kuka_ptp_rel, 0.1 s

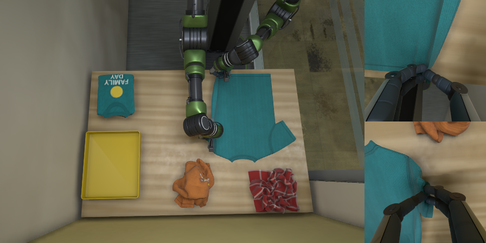R joints -5 43 55 40 -96 95, 700 -103 70, 0 -1 -100, 9 -100 1, 0, tips 0 -5 142, 12 6 144, -12 7 144. L joints -34 0 114 30 -86 135, 392 -60 42, 0 -1 -100, 9 -100 1, 0, tips 0 6 142, 12 -6 144, -12 -6 144. Torso joints 569. Base. Camera 879 -219 1093, -22 0 -97, -7 100 1

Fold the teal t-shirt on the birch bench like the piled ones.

R: PTP_REL {A1 -0.75, A2 0.19, A3 0.83, A4 -0.68, A5 -0.56, A6 0.94}
L: PTP_REL {A1 0.46, A2 -0.17, A3 0.60, A4 0.71, A5 -0.33, A6 -0.34}
